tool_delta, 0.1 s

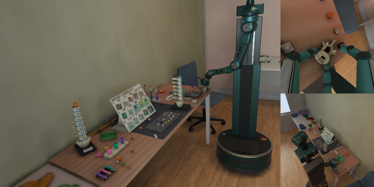R 626 815 2221, 16 84 52, 98 -18 0, 56, tips 0 -38 153, 43 25 152, -19 11 154. Base. Camera 841, -4 33 94, 99 12 0

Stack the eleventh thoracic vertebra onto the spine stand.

R517505472499500500486t500513497i500501500m514492493 B500500500
